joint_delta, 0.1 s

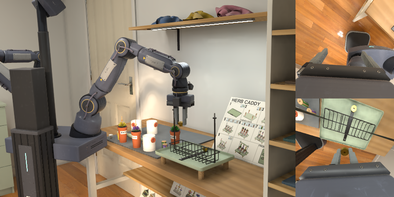R joints 83 17 -22 74 11 72 -97, -2 -689 222, 0 1 -100, -13 -99 -1, 25. L joints -34 -27 -18 126 -27 87 22, 221 269 289, 0 0 -100, 0 -100 0, 110. Torso joints 504. Base. Camera -1307 -1115 564, 90 40 -17, 40 -92 -4

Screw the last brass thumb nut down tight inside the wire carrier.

R503543507553519404487475 B500500500
